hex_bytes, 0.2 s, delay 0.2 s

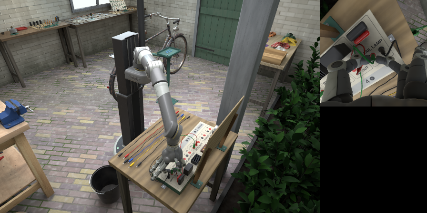R 74 986 727, 1 99 -15, -98 -2 -21, 10, tips 0 -18 157, 30 115 165, 0 15 159, -30 113 167. Base. Camera 1039, 0 59 81, 100 -1 0

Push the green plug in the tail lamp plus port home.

7D47FE6468087CB857DBC8008008008007F480E8007E6806800800800800800800
